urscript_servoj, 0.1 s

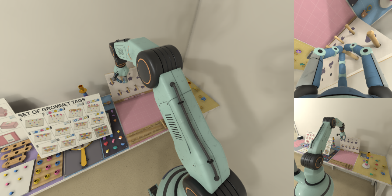R joints -6 40 63 -2 59 -8, 673 68 1074, 22 0 -98, 94 27 21, 8, tips 0 -9 144, 12 4 145, -13 4 145. Torso joints 310. Base. Head -25 47. Camera 42 176 1562, 62 -29 -73, -42 -91 0
servoj([-0.1111, 0.7035, 1.1013, -0.0434, 1.0251, -0.1432])
rq_move(241)
set_thumb([0.000, -0.009, 0.144])
set_index([0.012, 0.004, 0.145])
set_middle([-0.013, 0.004, 0.145])
set_torso([0.310])
set_base([0.000, 0.000, 0.0000])
set_head([-0.4359, 0.8206])

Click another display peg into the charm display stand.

servoj([-0.1095, 0.7296, 1.0526, -0.0426, 1.0476, -0.1456])
rq_move(255)
set_thumb([0.000, -0.003, 0.141])
set_index([-0.004, -0.001, 0.136])
set_middle([0.005, -0.003, 0.135])
set_base([0.000, 0.000, -0.0001])
